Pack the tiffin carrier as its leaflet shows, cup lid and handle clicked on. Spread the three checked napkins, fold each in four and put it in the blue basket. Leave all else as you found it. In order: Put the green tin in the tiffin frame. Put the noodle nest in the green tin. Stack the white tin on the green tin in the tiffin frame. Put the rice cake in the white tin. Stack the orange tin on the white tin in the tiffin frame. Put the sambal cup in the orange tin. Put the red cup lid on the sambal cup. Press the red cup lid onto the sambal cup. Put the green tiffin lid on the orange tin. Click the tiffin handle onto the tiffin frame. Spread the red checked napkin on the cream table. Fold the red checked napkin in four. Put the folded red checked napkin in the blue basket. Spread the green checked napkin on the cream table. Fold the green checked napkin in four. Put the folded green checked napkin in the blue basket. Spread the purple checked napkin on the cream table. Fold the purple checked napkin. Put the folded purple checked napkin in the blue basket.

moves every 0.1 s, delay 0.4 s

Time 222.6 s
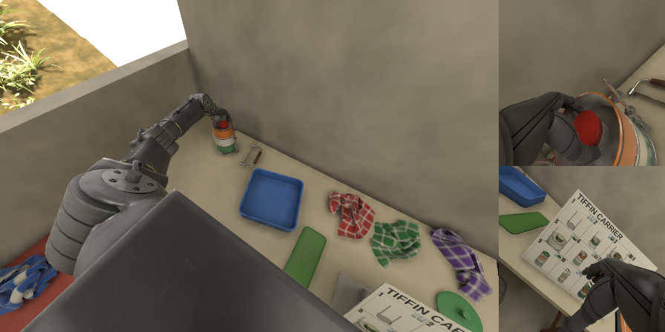C555 R577639178500600500558500582080t513490603i518589604m503590605r489590602l476588586e587525152 L462645419498600502441500419056t513494604i520426605m505426605r492465549l482465544e429588331 E535555

L499500500
hold
hold
Lt499492500l500500501
hold
L499500500
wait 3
Lt500495500i500502500m500502500
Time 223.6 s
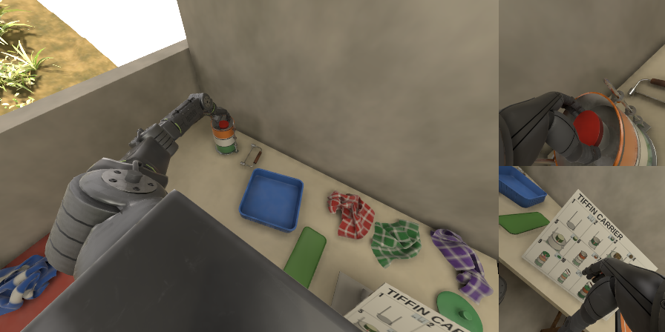C555 R577639178500600500558500582080t513490603i518589604m503590605r489590602l476588586e587525152 L461645419498600501441500419056t513495604i520426605m505426605r492465549l482465545e429588331 E535555

Lt500499500i500501500m500501500
Lt500501500i500499500m500499500
Lt500502500i500498500m500498500
Lt500502500i500497500m500497500
Lt500502500i500497500m500496500
Lt500504500i500497500m500494500r500500502l500500501
Lm499494500r500500503l501501502
Lt500502500m499493499r500500503l500501502
Lr500500503
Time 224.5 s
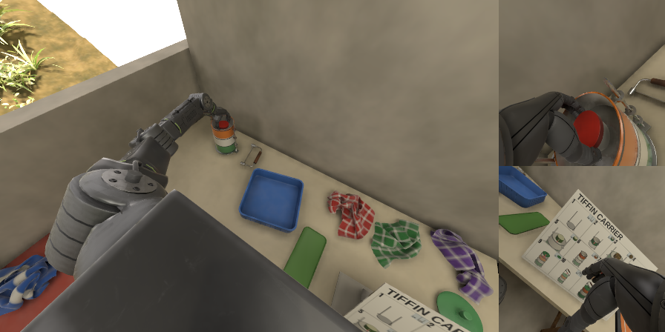C555 R578639178500600500558500582080t513490603i518589604m503590605r489590602l476588586e587525152 L461645419498600502441500419061t513497604i520423605m506425605r492465549l482465545e429588331 E535555

Lm499494499l500500501
Lm499494499l500500501
Lr500500501l500500501
Lm499494499l500500501
